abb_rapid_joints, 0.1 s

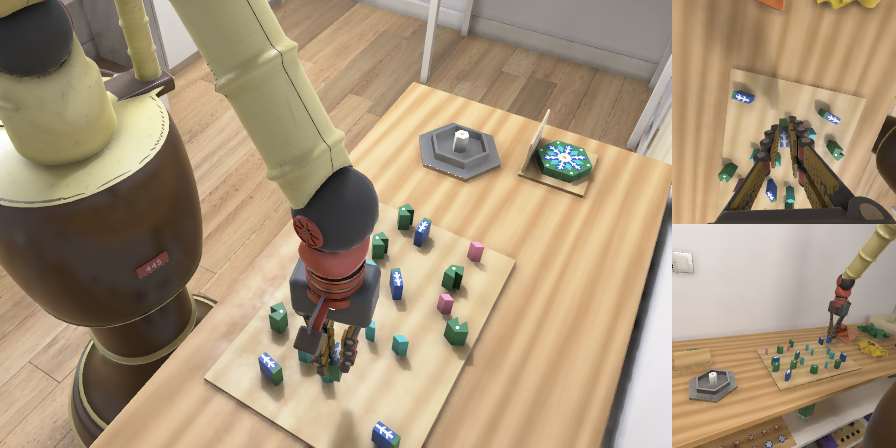R joints -5 20 31 91 0 37 -113, 599 53 118, 1 0 -100, -88 -47 -1, 13. Torso joints 251. Camera 855 -209 773, -47 48 -74, 71 70 1
MoveAbsJ [-5.2,20.3,30.9,91.1,0.4,37.2,-113.1], vmax, fine, tool0;
g_MoveTo 13.5;
Set_torso [251.2];

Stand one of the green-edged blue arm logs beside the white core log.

MoveAbsJ [-11.3,18.6,31.4,92.9,0.9,36.8,-106.0], vmax, fine, tool0;
g_MoveTo 0.5;
